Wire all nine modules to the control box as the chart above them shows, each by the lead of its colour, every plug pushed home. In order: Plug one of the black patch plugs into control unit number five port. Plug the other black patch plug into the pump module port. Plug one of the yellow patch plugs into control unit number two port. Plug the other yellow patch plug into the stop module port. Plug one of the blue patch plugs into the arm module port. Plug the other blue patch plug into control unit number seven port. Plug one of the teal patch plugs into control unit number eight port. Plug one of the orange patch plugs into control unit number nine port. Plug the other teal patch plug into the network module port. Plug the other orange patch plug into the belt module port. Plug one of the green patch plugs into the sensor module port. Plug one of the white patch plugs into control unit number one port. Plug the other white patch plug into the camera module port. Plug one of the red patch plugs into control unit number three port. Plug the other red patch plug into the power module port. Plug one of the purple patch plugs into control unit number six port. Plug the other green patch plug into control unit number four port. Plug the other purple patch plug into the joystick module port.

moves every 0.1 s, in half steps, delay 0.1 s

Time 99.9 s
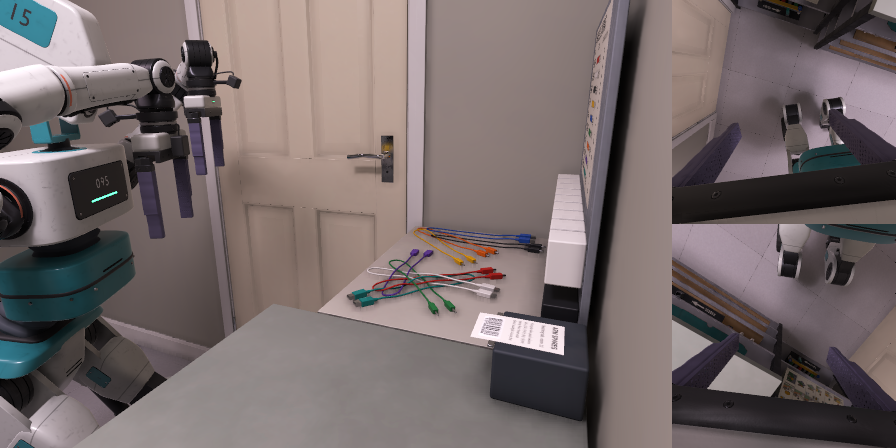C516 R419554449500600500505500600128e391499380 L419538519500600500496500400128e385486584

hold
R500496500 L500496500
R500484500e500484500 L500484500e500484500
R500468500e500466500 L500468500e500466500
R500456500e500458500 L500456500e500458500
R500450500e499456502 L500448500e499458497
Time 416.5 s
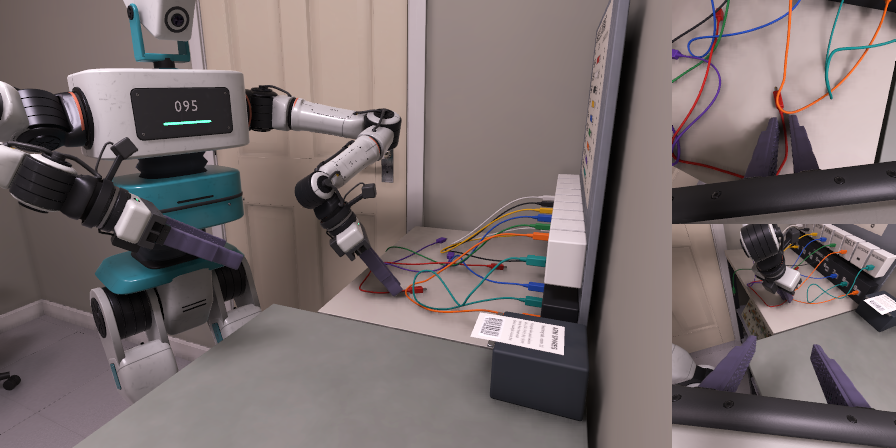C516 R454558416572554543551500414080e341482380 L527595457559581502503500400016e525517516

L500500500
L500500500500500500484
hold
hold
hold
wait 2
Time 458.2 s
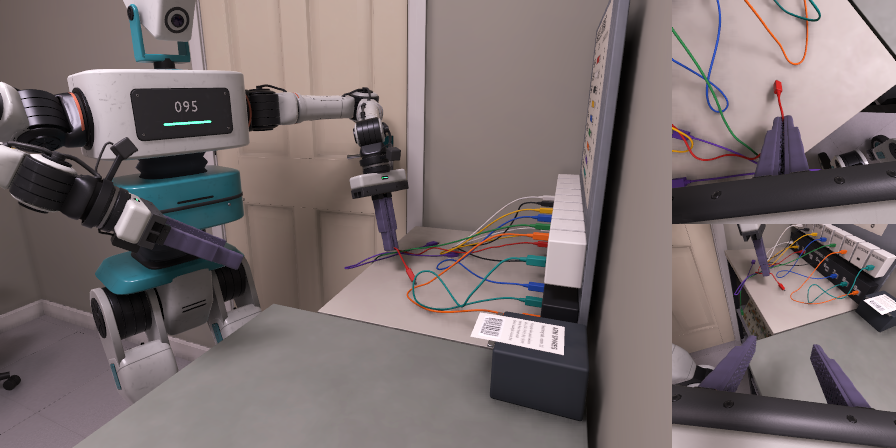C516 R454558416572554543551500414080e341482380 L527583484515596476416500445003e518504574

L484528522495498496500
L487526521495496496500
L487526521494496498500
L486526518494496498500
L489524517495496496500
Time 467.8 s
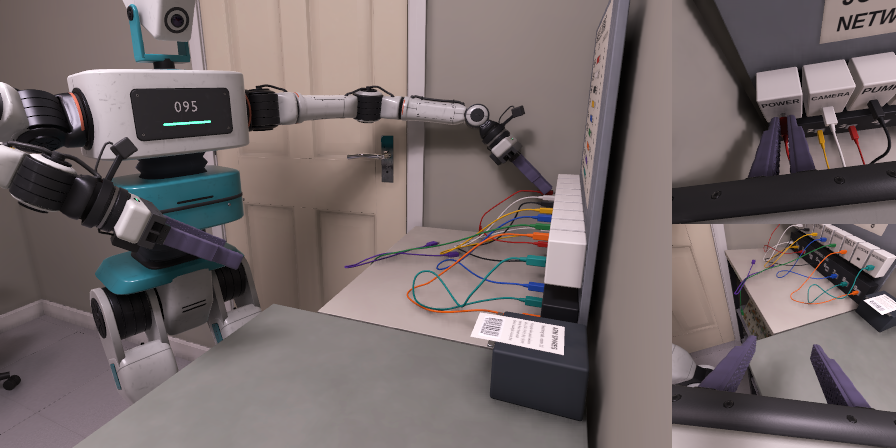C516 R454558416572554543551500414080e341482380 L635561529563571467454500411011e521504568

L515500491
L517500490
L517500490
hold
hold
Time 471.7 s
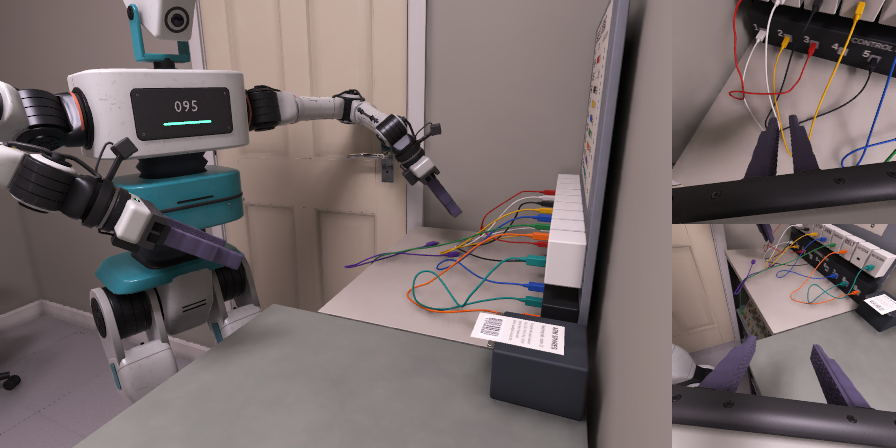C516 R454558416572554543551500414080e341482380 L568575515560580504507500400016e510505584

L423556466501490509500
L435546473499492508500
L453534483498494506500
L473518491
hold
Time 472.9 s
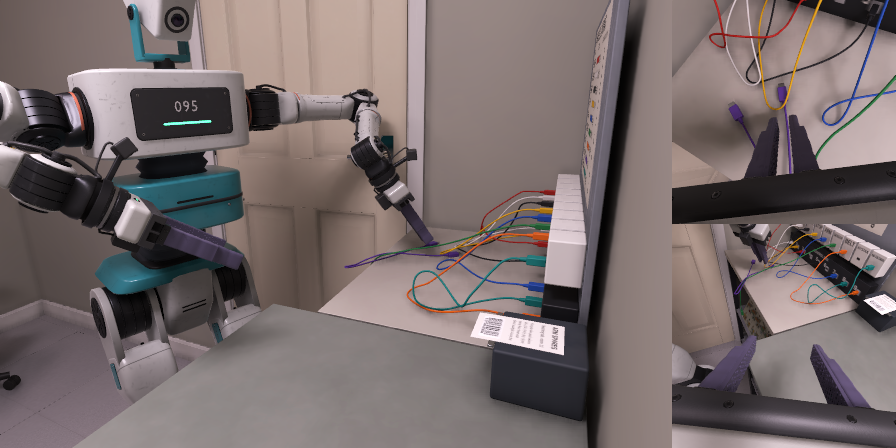C516 R454558416572554543551500414080e341482380 L553586509555583507513500401016e517505575

hold
L507518499
L514536497
L514534497
L507526499
L504522500
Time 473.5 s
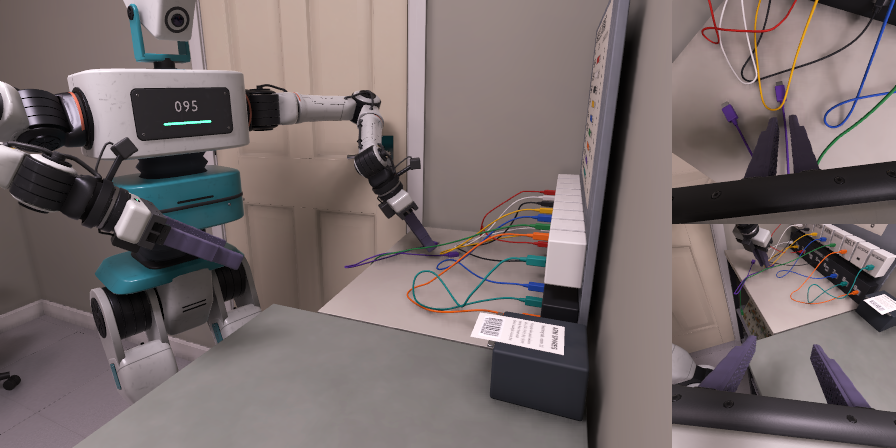C516 R454558416572554543551500414080e341482380 L555591508555583507513500401016e518506572

L504520500
L504512500e506496492
L500504500
L500500500500500500500
L499500502502500501484
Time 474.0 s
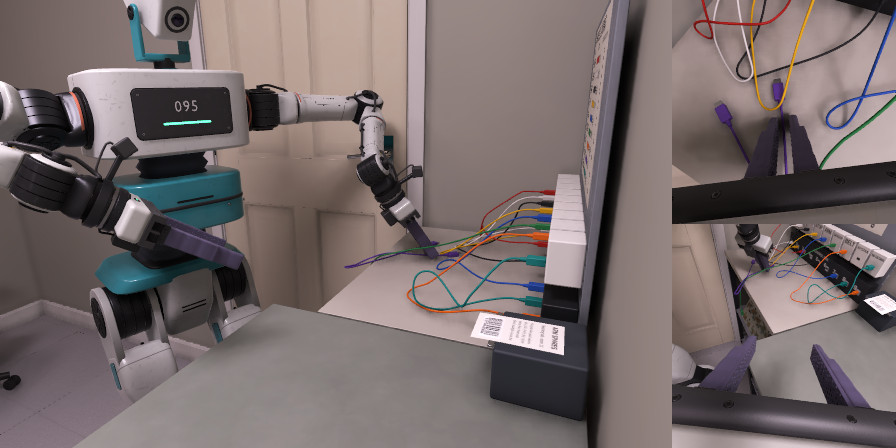C516 R454558416572554543551500414080e341482380 L556595508556583507513500401016e519506570

hold
hold
hold
hold
hold
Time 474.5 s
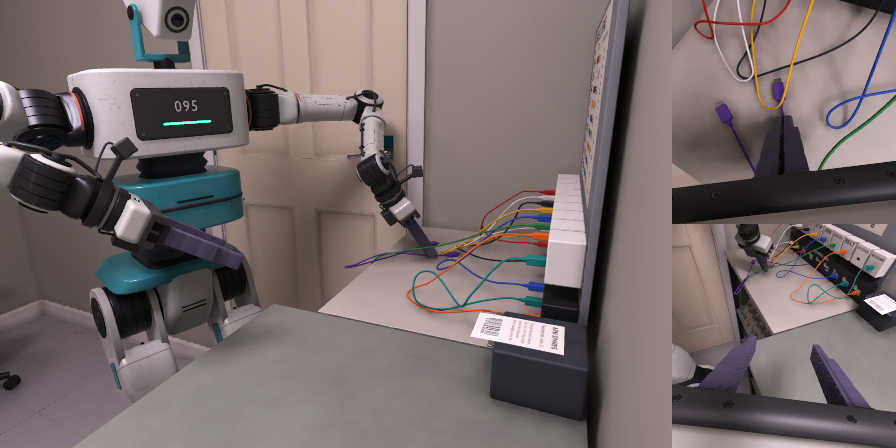C516 R454558416572554543551500414080e341482380 L556595508555583508513500401003e520506570

L486500498500502500500
L472500499500504500500
L466500499500506500500
L466500499500508500500
L468500499500506500500
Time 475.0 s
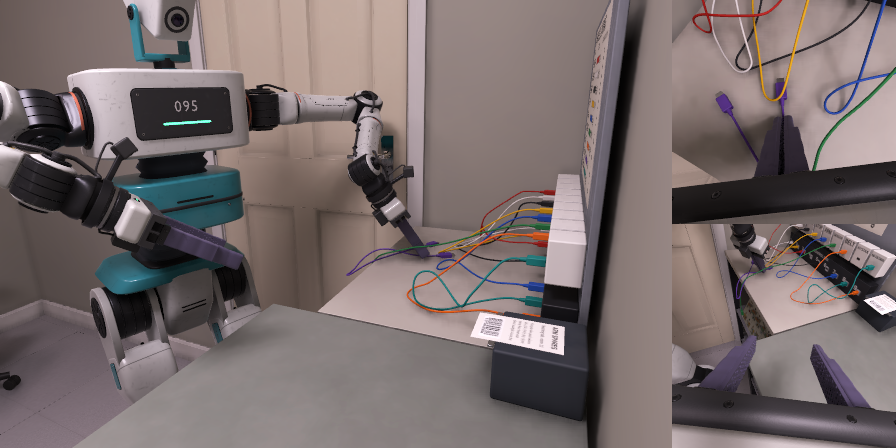C516 R454558416572554543551500414080e341482380 L550595508556583506510500400003e519506571

L468500498500506500500
L466500499500506500500
L468500499500506500500
L468500498500506500500
L470500498500506500500
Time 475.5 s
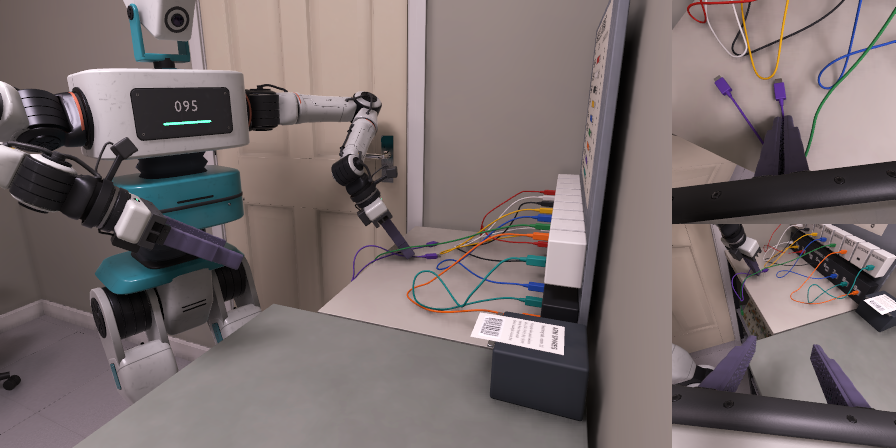C516 R454558416572554543551500414080e341482380 L540595508556583502503500400003e518507572

L481500499
hold
L500500500
hold
hold
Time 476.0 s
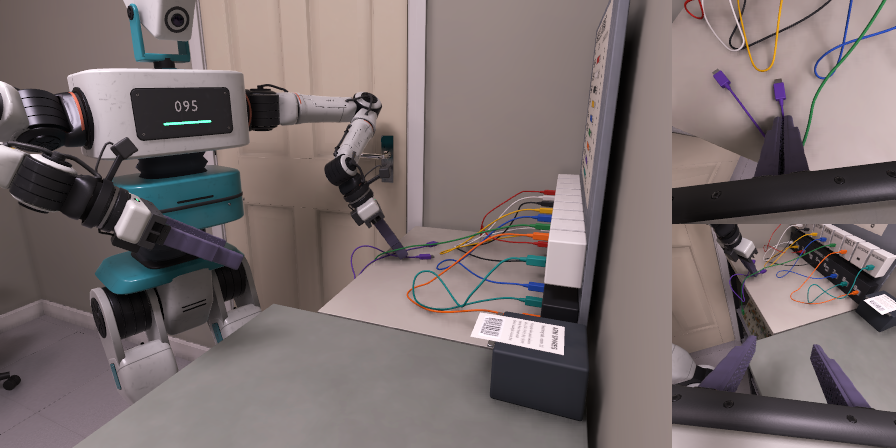C516 R454558416572554543551500414080e341482380 L538595508556583501501500400003e518507572

hold
hold
hold
hold
hold
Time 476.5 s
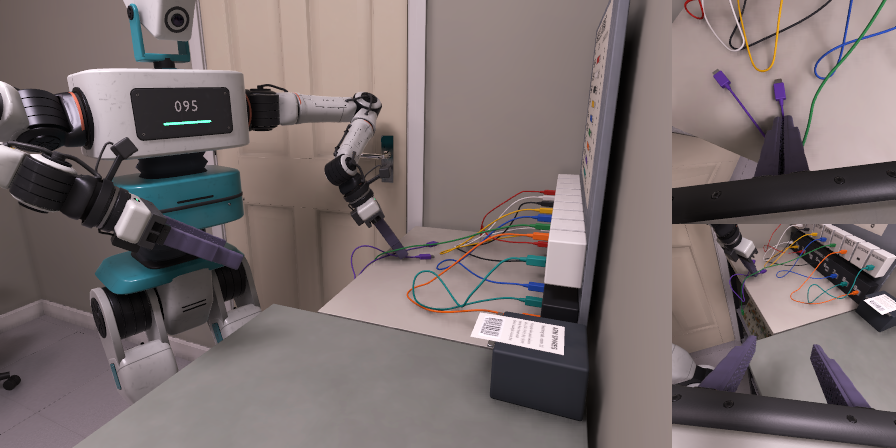C516 R454558416572554543551500414080e341482380 L538595508556583501501500400003e518507572

hold
hold
L500500500500500500513
hold
hold
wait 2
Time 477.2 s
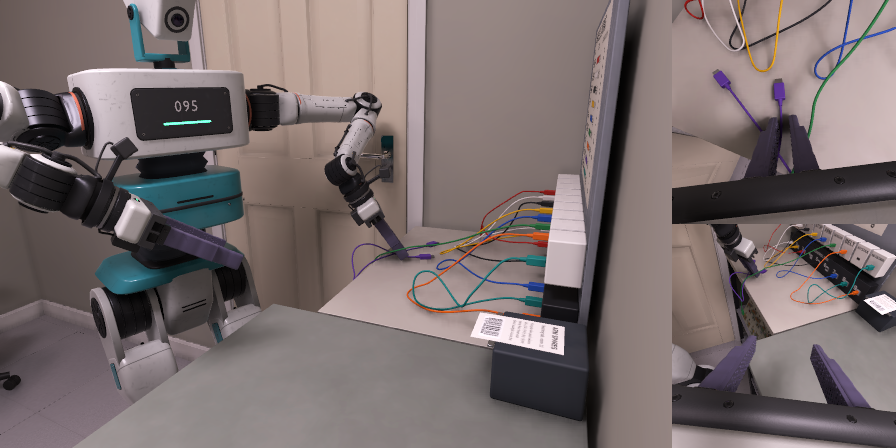C516 R454558416572554543551500414080e341482380 L538595508556583501501500400016e518507572

hold
L504496500
L513482501500500494500
L521472502499500487507
L526476500499502482500
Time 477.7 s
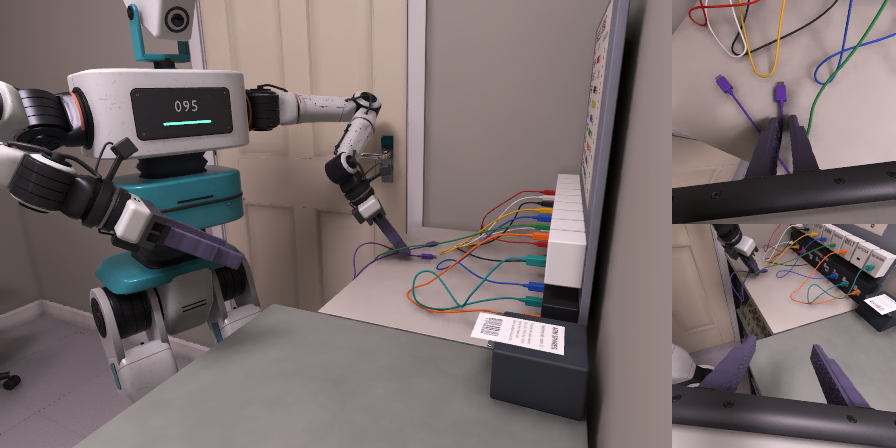C516 R454558416572554543551500414080e341482380 L540592508560580501501500400016e518507573

L530486500501502481511
L530490500501502481500
L526492500500502485500
hold
hold
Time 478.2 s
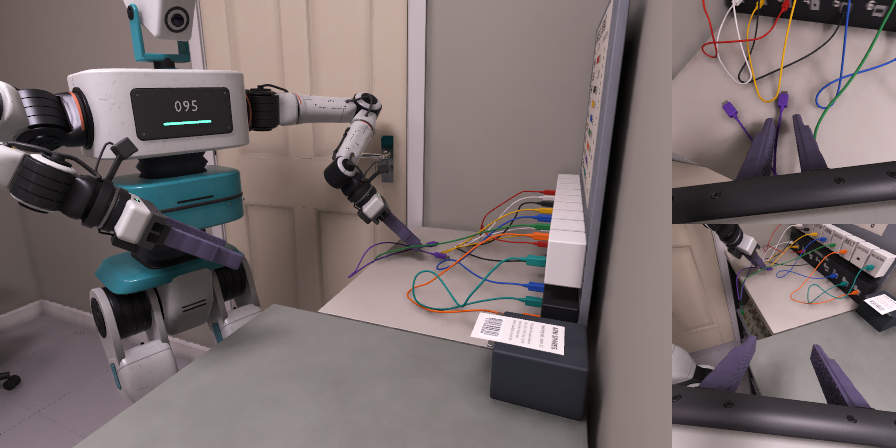C516 R454558416572554543551500414080e341482380 L547589508570571500500500400027e518507572

L500500500
hold
hold
hold
hold
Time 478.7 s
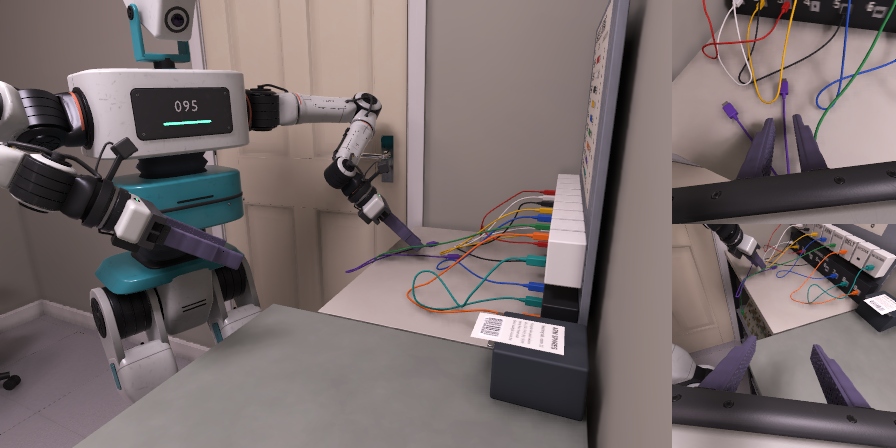C516 R454558416572554543551500414080e341482380 L547589508570571500500500400027e518507572

hold
hold
hold
hold
hold
L515504500500504504496
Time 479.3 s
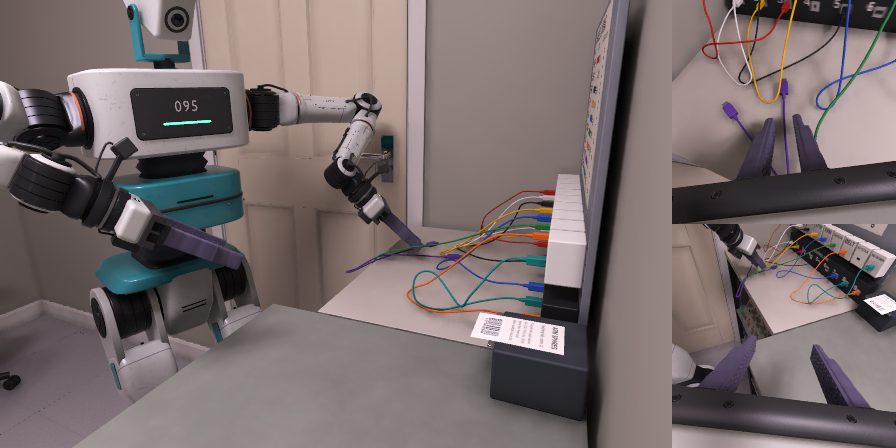C516 R454558416572554543551500414080e341482380 L547589508570571500500500400027e518507572

L529508499500508511491
L533510499500510515500
L533512499501510513500
L526512500501506509500
L515514500500504506500
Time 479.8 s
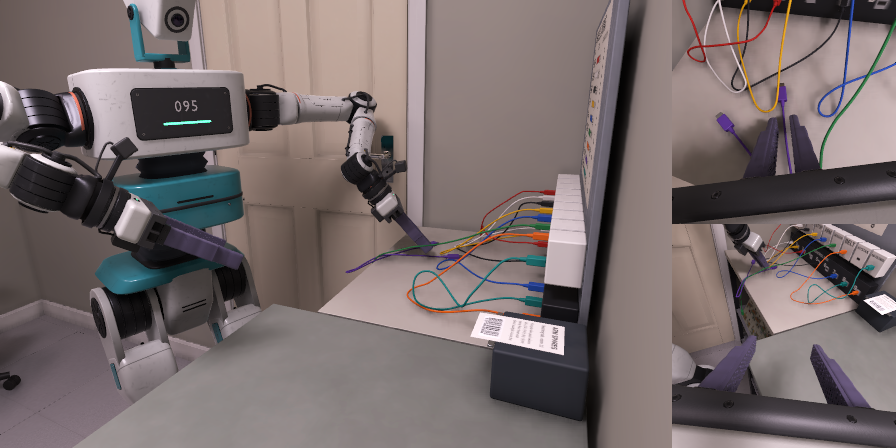C516 R454558416572554543551500414080e341482380 L554591507563577496493500400018e515506578

L509516499
L504518500
L503512499
hold
hold
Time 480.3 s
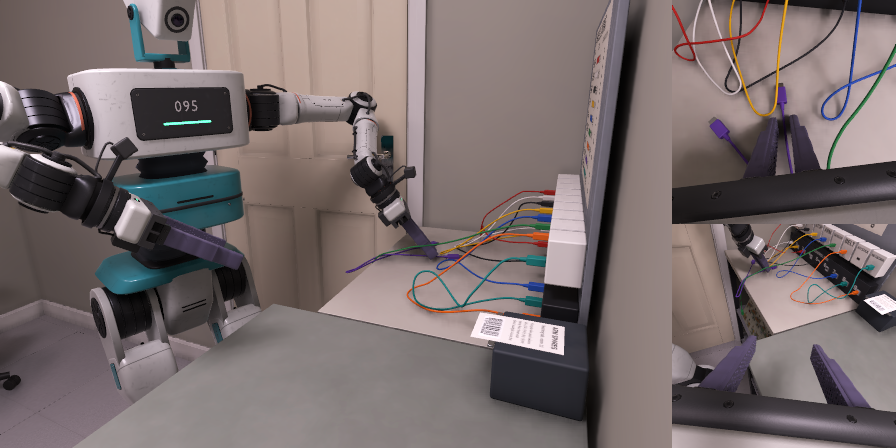C516 R454558416572554543551500414080e341482380 L556595507561579495491500400018e515506577

L500500500500500500482
hold
hold
hold
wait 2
L498500495500504500500
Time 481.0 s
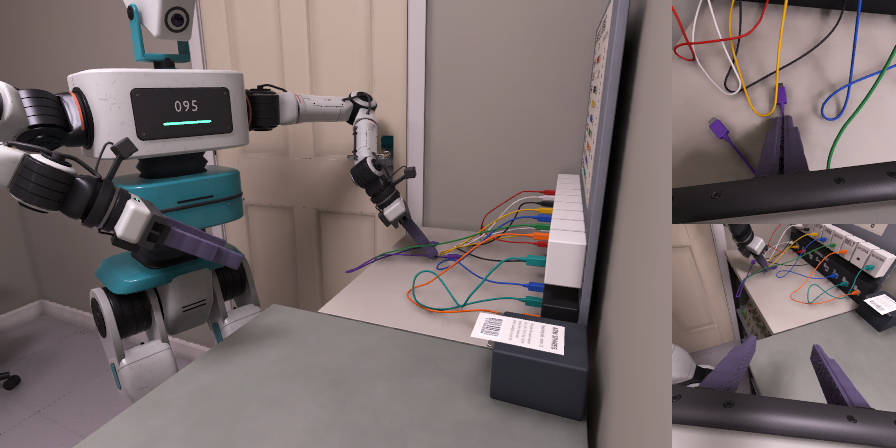C516 R454558416572554543551500414080e341482380 L557595507561579495491500400002e515506577

L495500491500508500500
L495500491500510500500
L496500490500510500500
L494500489500510500500
L494498489500510500500
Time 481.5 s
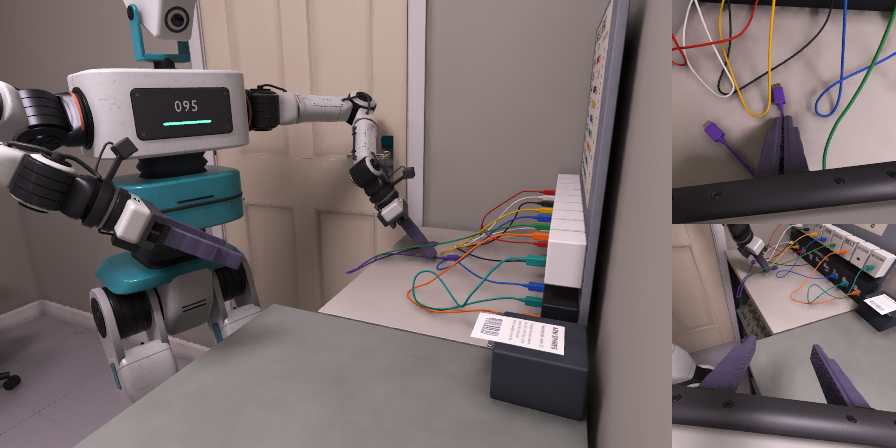C516 R454558416572554543551500414080e341482380 L556595505561579491484500401002e515506578

L494498489500512500500
L496500490500512500500
L496500490500510500500
L495500491500508500500
L496500494500506500500
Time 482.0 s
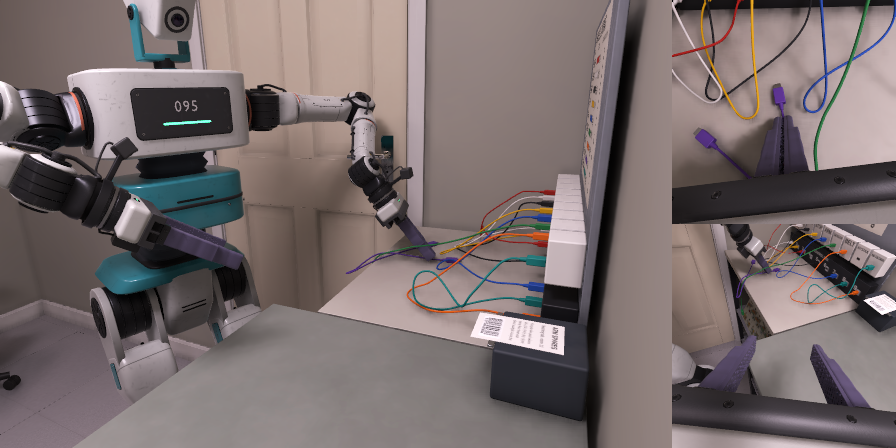C516 R454558416572554543551500414080e341482380 L554595502559579484474500403002e514506579

hold
hold
L500500500500500500516
hold
hold
hold
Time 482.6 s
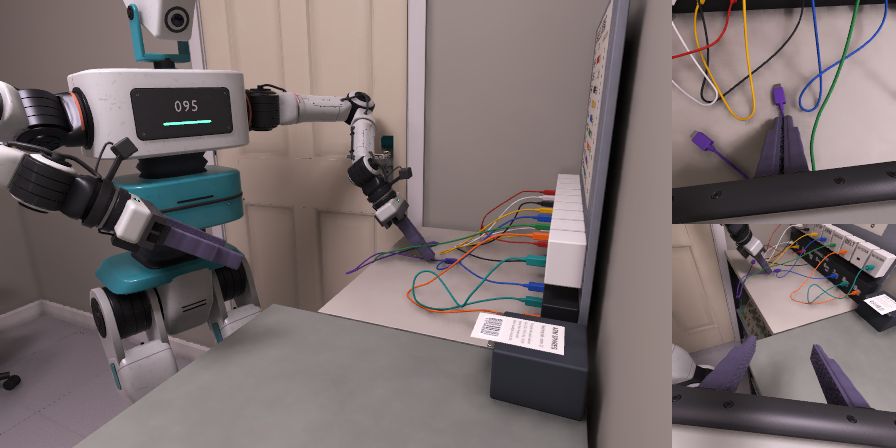C516 R454558416572554543551500414080e341482380 L553595501559579483472500404004e514506579

hold
hold
L502498501
L512484498498498495500
L524470495496496488508
L536472491495496485500
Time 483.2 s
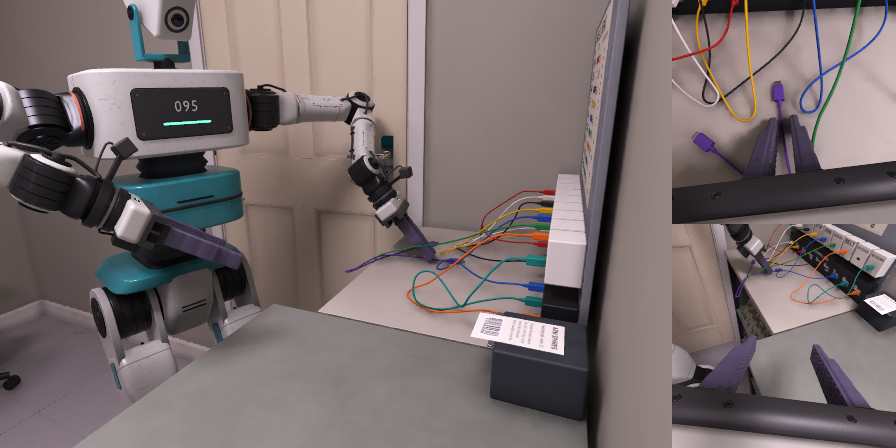C516 R454558416572554543551500414080e341482380 L555594501560578483472500404018e514506580

L541482489495500485500
L526492494498500490500
L508498497
hold
hold
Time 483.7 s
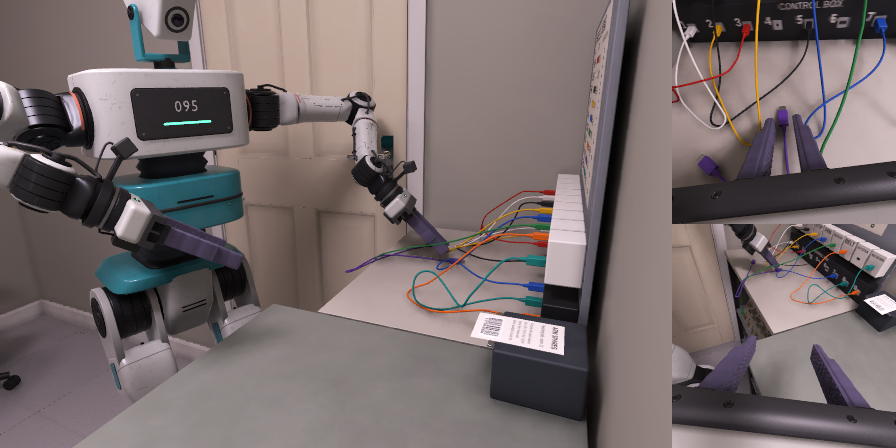C516 R454558416572554543551500414080e341482380 L562589499568571481474500403026e515506578

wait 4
L499500502
hold
hold
hold
L516508498500502500500
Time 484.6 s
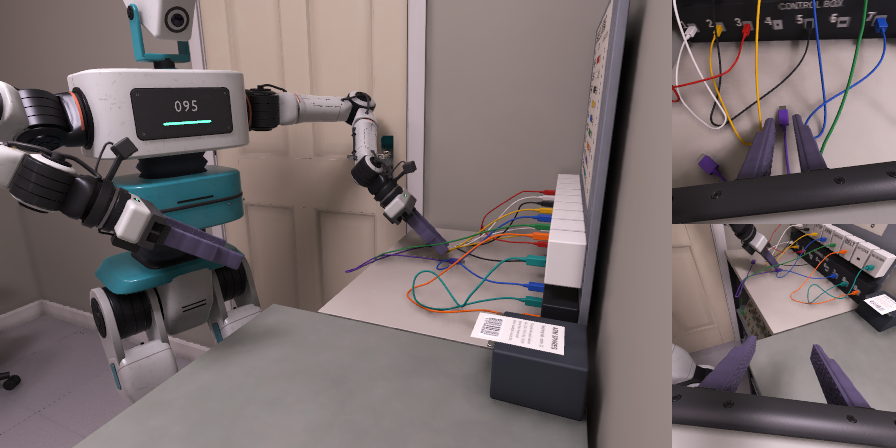C516 R454558416572554543551500414080e341482380 L562589500568571482474500403026e514506579

L530514495500504500500
L526516496
L515516495
L510518496
L509518499
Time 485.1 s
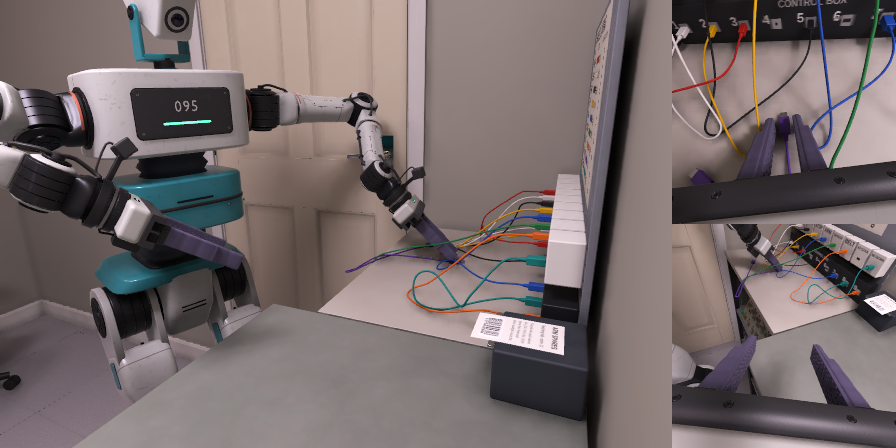C516 R454558416572554543551500414080e341482380 L567593498568571480472500404026e516507576

L504510500
hold
L500500500
L500500500500500500474
hold
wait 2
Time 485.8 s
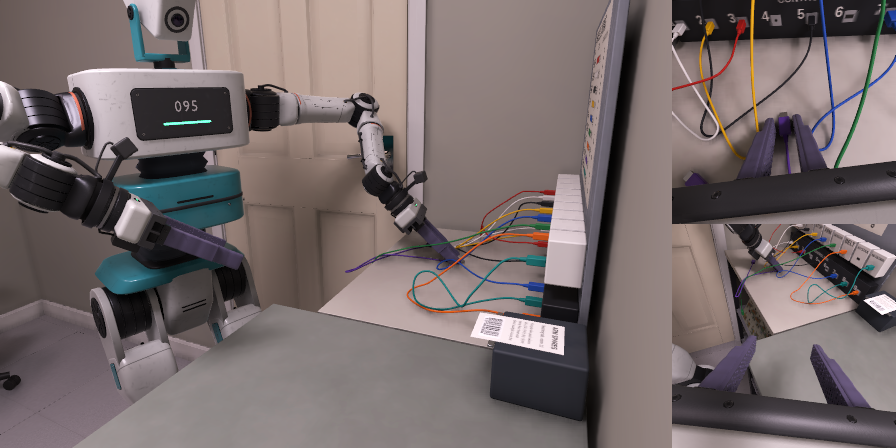C516 R454558416572554543551500414080e341482380 L568595498568571480472500404026e517507575

hold
hold
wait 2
L502472501
L503442499
L500424494500502500500
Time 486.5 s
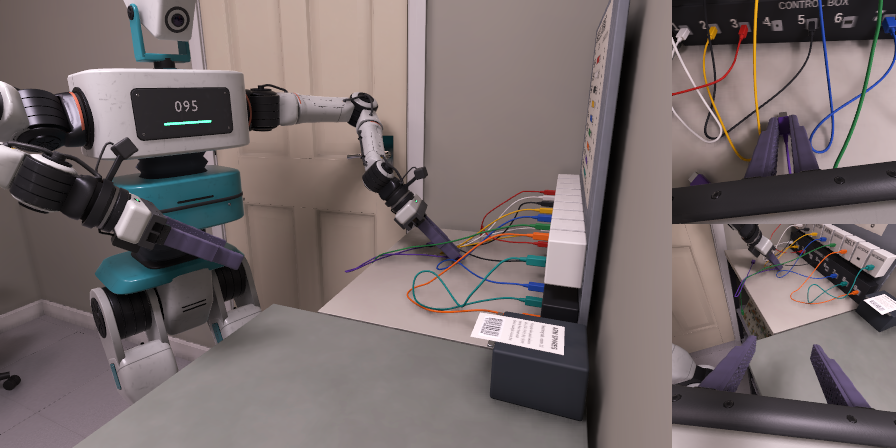C516 R454558416572554543551500414080e341482380 L568589498568571480472500404016e515506578

L502416490500504500500
L501408481500506500500
L499408467501508498500
L489434439501510498500
Re502500501 L480464414500514500500e540486445
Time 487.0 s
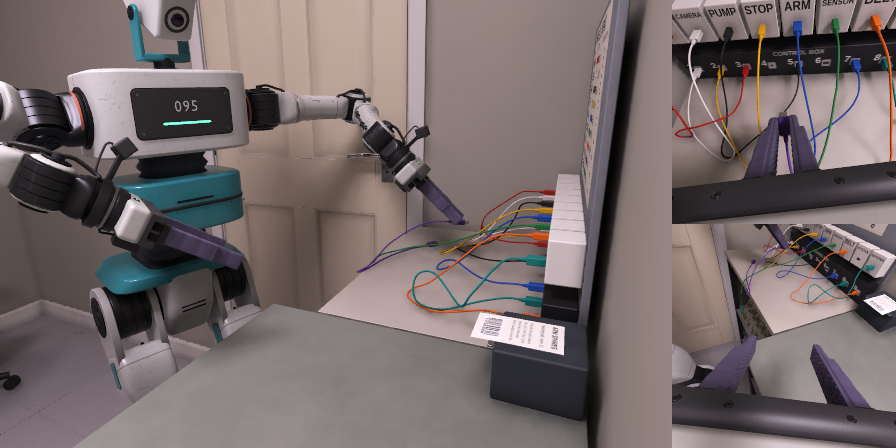C516 R454558416572554543551500414080e341482380 L568567492567571476467500406016e512504582

L476482401500514500500e545480428
L479492400500514500500
L494516406500512500500
L513538417498510499500
L534554439
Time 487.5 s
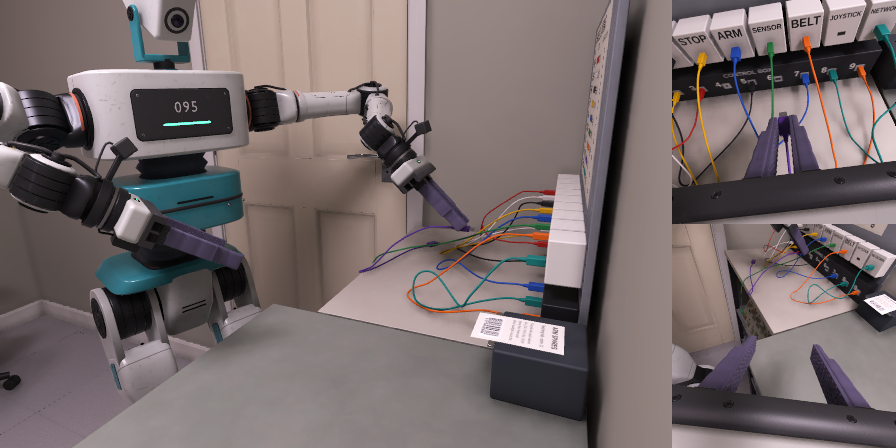C516 R454558416572554543551500414080e341482380 L564566466563571469456501410016e523501562

L552562459
L557562472
L559558479e509514458
L564544492
L570528503
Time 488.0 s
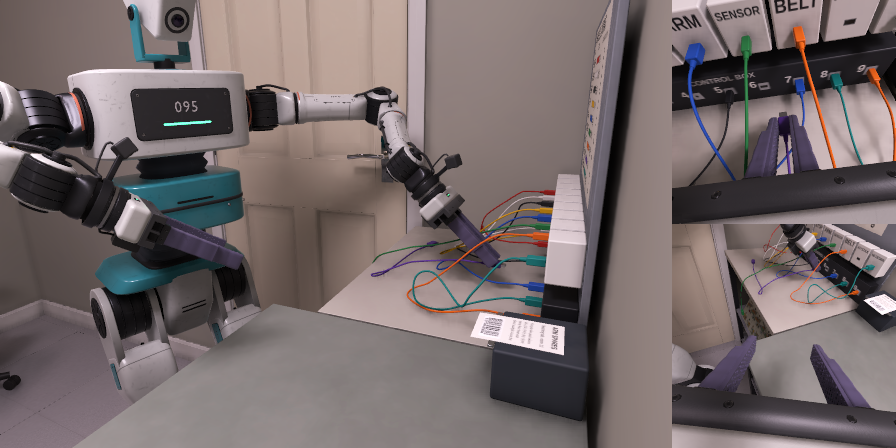C516 R454558416572554543551500414080e341482380 L578582455563571468454500411016e528504547

L565520510
L557514509
L546508500
L534502492
L518500492
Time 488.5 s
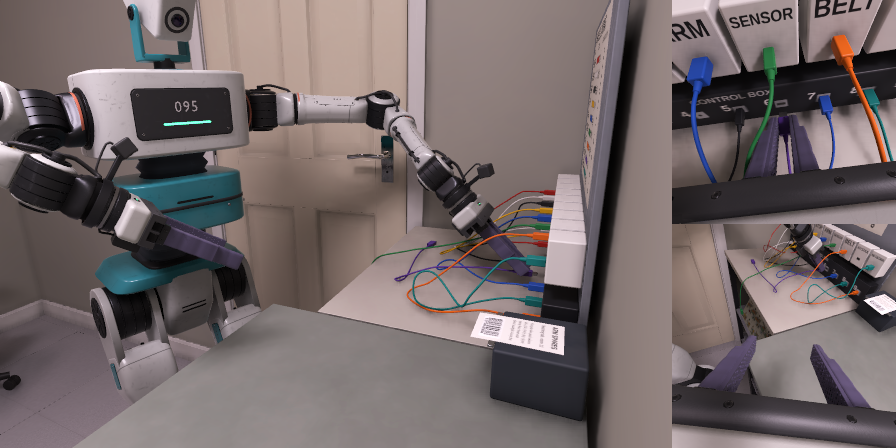C516 R454558416572554543551500414080e341482380 L593586456563571467454500411016e528507543

L507500499
hold
hold
hold
hold
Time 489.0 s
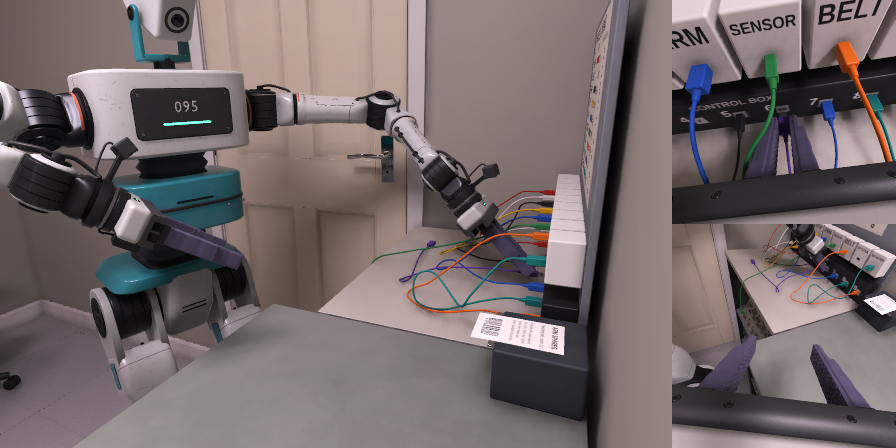C516 R454558416572554543551500414080e341482380 L595586455563570467454500411016e528507541

hold
L503500499
L507500499
L509500495
L509500495
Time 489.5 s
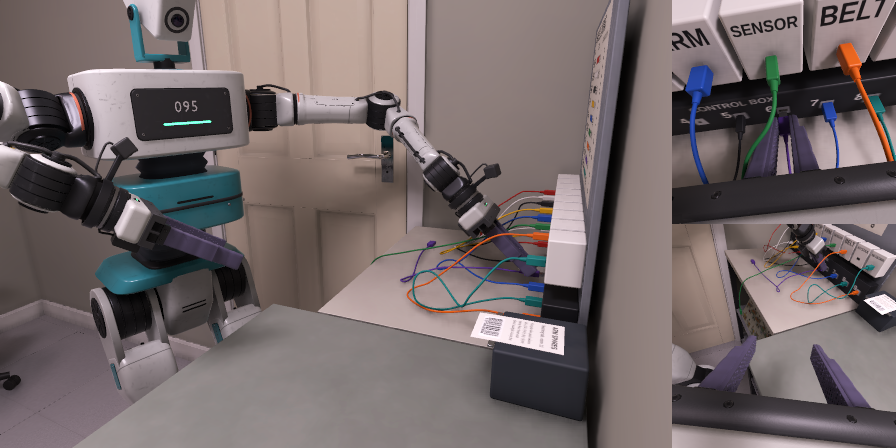C516 R454558416572554543551500414080e341482380 L596586455563570468454500411016e528507541

L509500495
L510498496
L513498495
L513500495
L516500494
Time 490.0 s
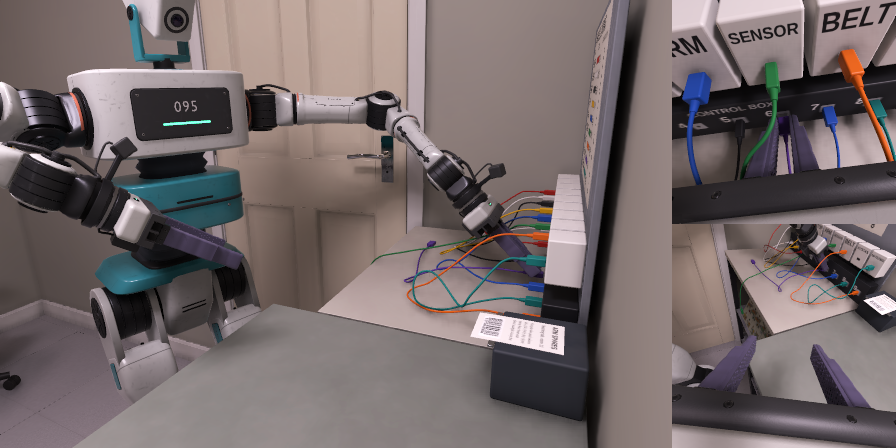C516 R453558416573554543551500414080e341482380 L597586454562571468454500411016e528507539

L518500492
L518500492
hold
L502502501500500500500
L502500501
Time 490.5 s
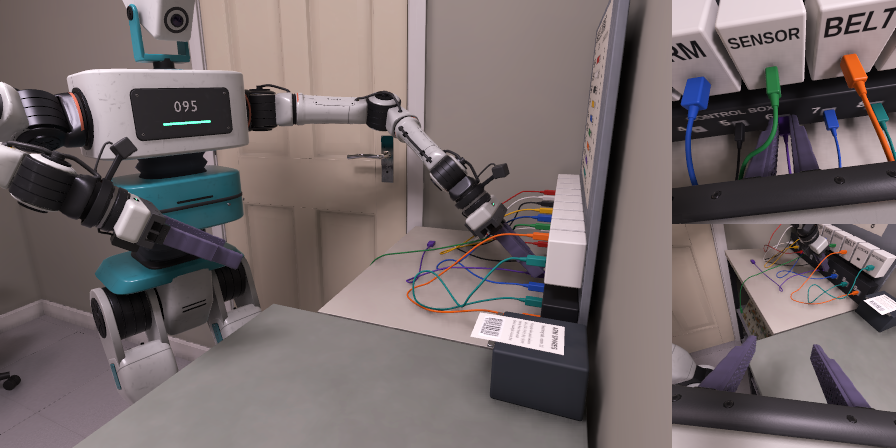C516 R453558416573554543551500414080e341482380 L598586454562571468454500411016e529507538

hold
hold
hold
hold
L503500499501500498510
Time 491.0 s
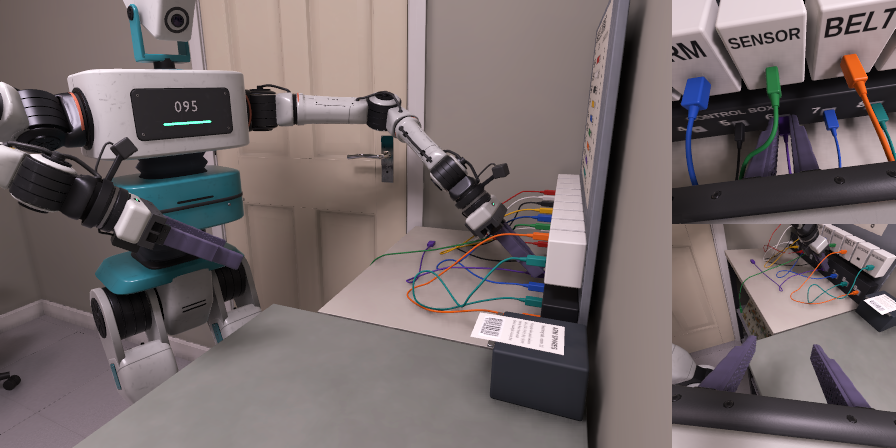C516 R454558416572554543551500414080e341482380 L598586454562571468454500411016e529507538

hold
hold
hold
hold
hold
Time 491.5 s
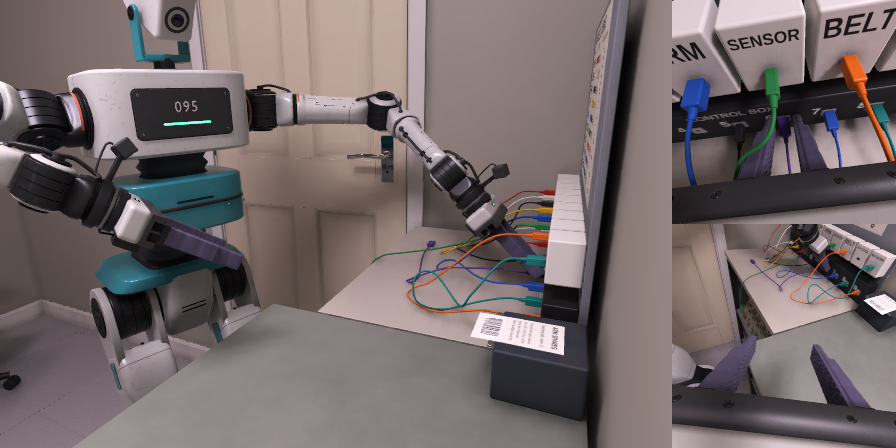C516 R454558416572554543551500414080e341482380 L598586453563571468454500411026e529507538

hold
hold
hold
hold
hold
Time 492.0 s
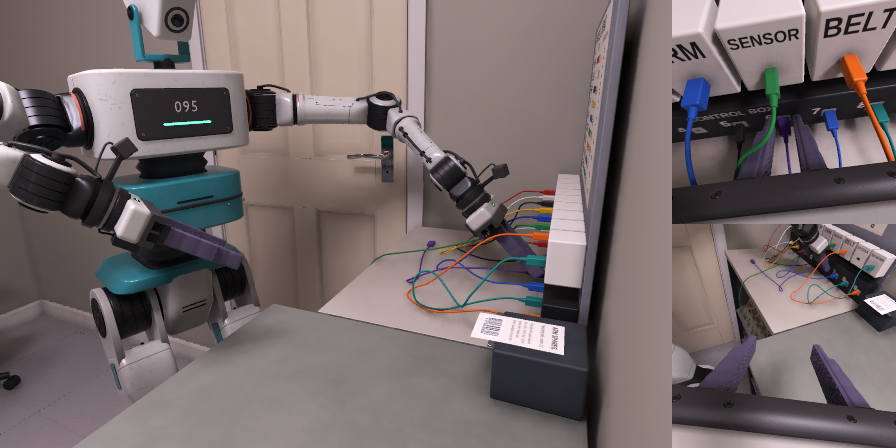C516 R454558416572554543551500414080e341482380 L598586453563571468454500411026e529507538

hold
hold
hold
L497496501
L484478508
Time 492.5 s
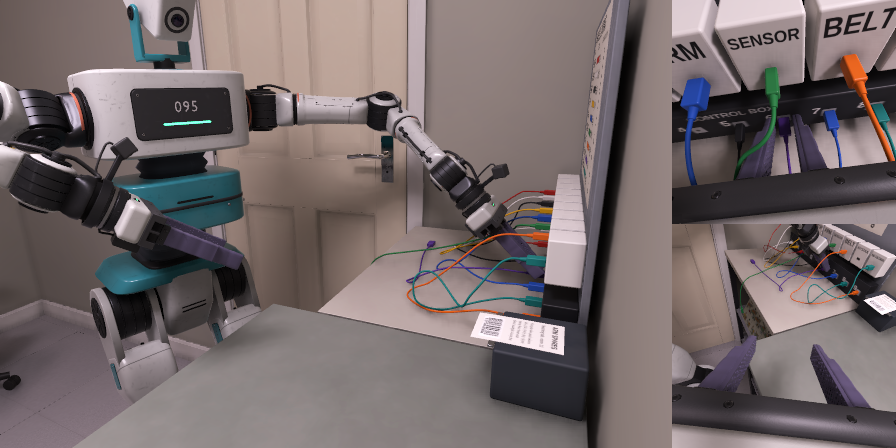C516 R454558416572554543551500414080e341482380 L598586454563571468454500411026e529507538

L467458512
L446450505
L428454496500502500500
L416456499505506498500
L412452513512512496500e492476534
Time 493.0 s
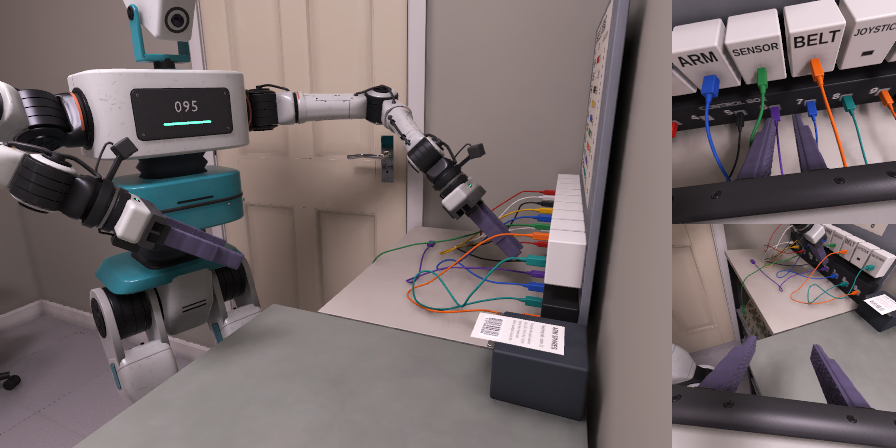C516 R454558416572554543551500414080e341482380 L584575455563571467453501412026e528504546

L413450531517518496500e489472543
L419456544521522496500
L438476545522524494500
L460494544523524492500
L474506541523526492500
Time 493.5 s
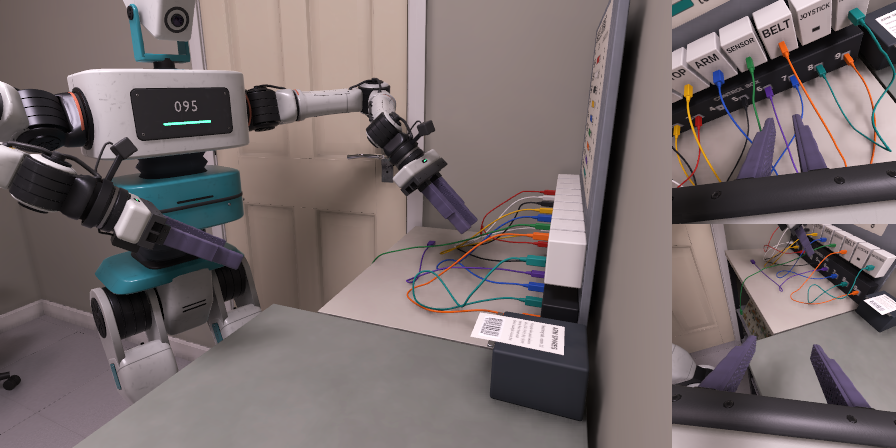C516 R454558416572554543551500414080e341482380 L563565466561573468437520425026e524499561

L481512540522528490503
L485516541522528490500
L484518543522528490500
L484516543522528490500
L484516543522528490500
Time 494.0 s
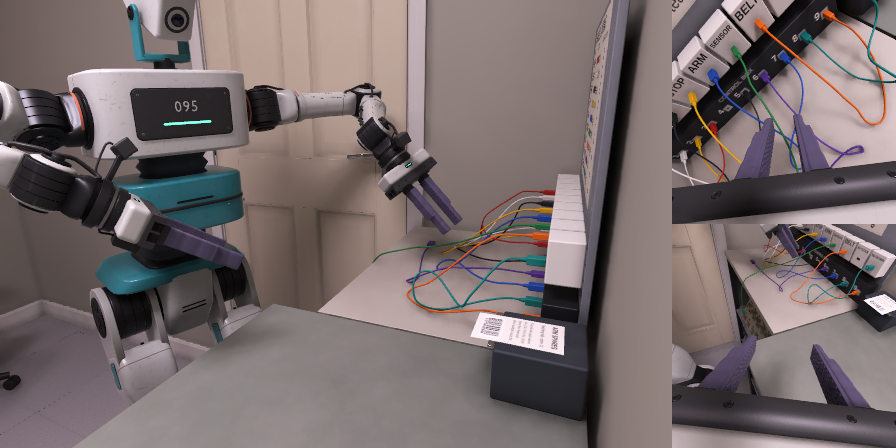C516 R454558416572554543551500414080e341482380 L559568477560573467424539448029e519501571

L484516543522528490500
L484518543522526490500
L486518544522526490500
L484518543522528490500
L484516543520528489500
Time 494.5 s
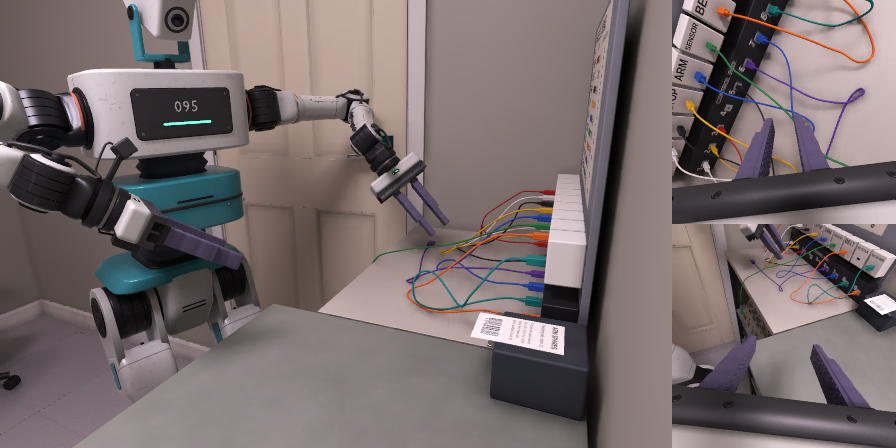C516 R454558416572554543551500414080e341482380 L554573490558574466419556483029e509505586

L484516543520528489503
L484516543522528490500e455512540
L484516543522528490500e455512535
L482514542522528490500e453508535
L482514542522528490500
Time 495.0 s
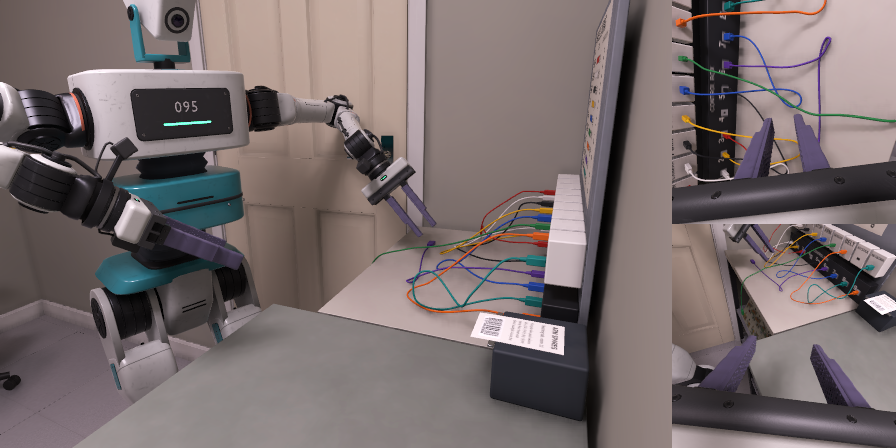C516 R454558416572554543551500414080e341482380 L550577501557574465425564513032e499508595

L480514542518528492500
L478514543519530497500
L475514544518532499500
L474514546516534502500
L474512546516534504500e456466516
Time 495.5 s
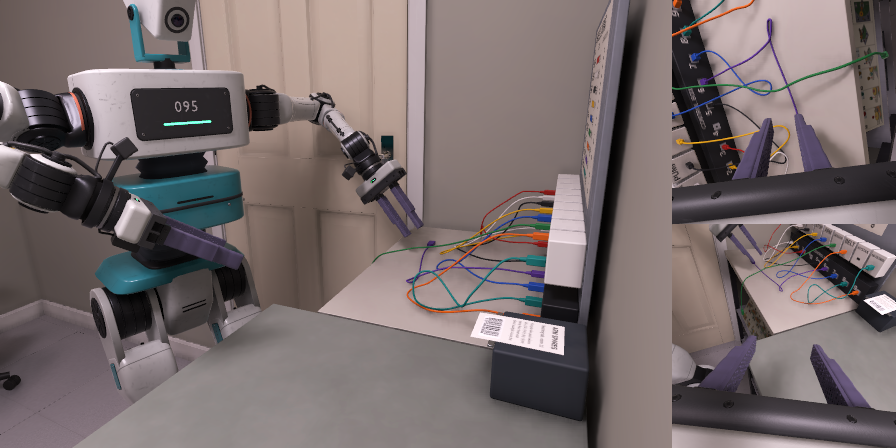C516 R454558416572554543551500414080e341482380 L544581513550578463437563545032e485505603

L473510543516532504500e465464511
L473510543516532502500e470458509
L471510544516534502500e478450502
L471510544516534504500e480452500
L473510545516534504500
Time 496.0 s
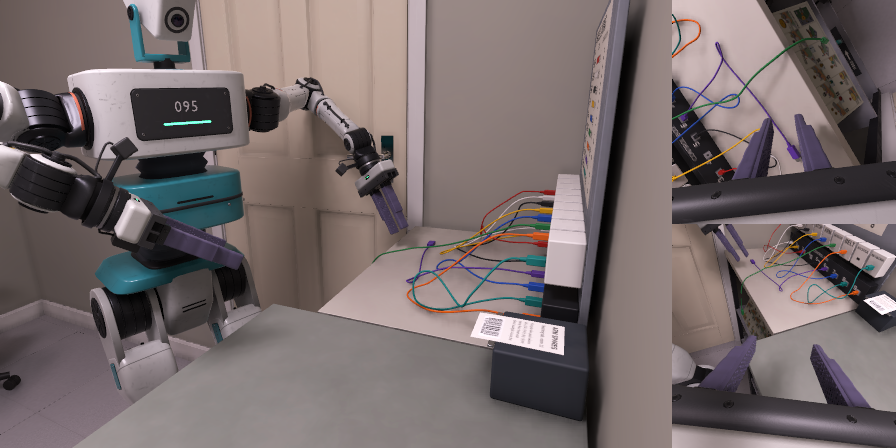C516 R454558416572554543551500414080e341482380 L536584525535585461453552572032e475494607

L473510545516534502500
L471510544516534502500
L473510545516534504500e487482499
L473512543516534504500e486492503
L471516533516534502500
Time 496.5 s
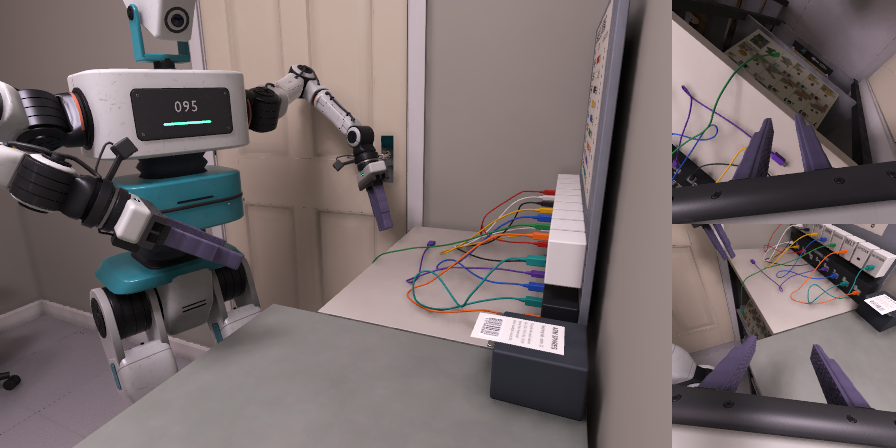C516 R454558416572554543551500414080e341482380 L529586538521592466478539590032e471484606

L471522523515532500500
L474530504512528488500
L475540487507524477500e504508502
L473544471504522474500e495540511
L475544461503522473500e492566514
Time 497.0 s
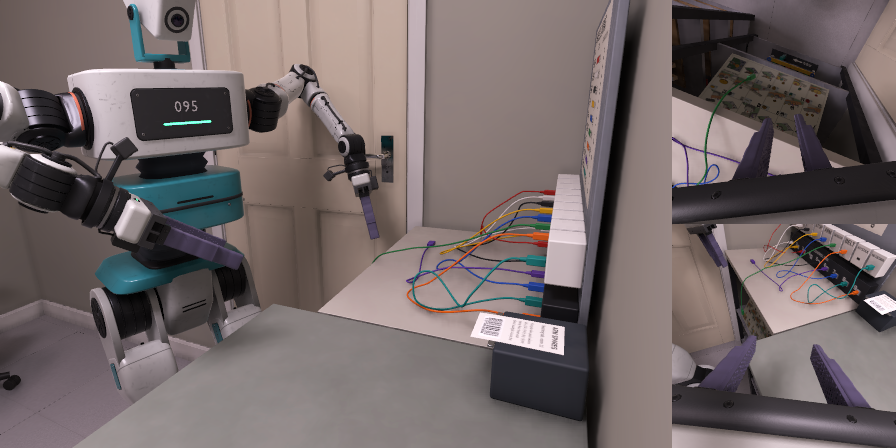C516 R454558416572554543551500414080e341482380 L521595540523593471507528596032e471484606

L477544458503522471500
L477544458505522472500
L482536466503518477500
L486526477502512484500
L489520485503510488500e517518496
